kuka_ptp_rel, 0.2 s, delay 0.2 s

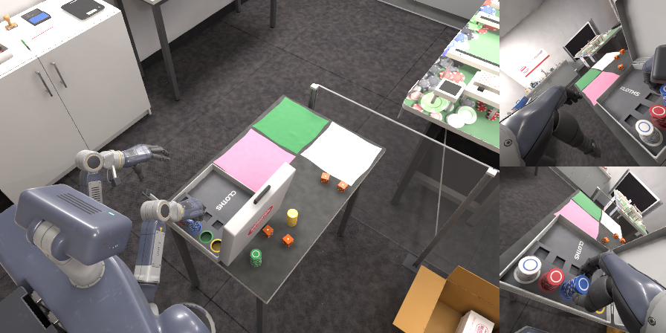R joints 84 -46 -125 81 -62 -79 41, 385 167 97, 0 0 -100, 100 -7 0, 32, tips 14 23 124, 24 69 125, 6 69 125, -10 43 56, -22 41 51. L joints 76 20 -27 119 58 -94 -35, 407 361 202, 33 -9 -94, -91 24 -34, 96, tips 15 12 123, 21 -106 124, 4 -106 125, -13 -107 122, -28 -104 102. Torso joints 596. Base. Camera 37 -444 1284, 44 41 -80, 66 -75 -2

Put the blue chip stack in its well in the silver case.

R: PTP_REL {A1 -0.05, A2 0.42, A3 0.29, A4 -0.11, A5 0.25, A6 0.44, A7 0.19}
R: GRIP(16.9)
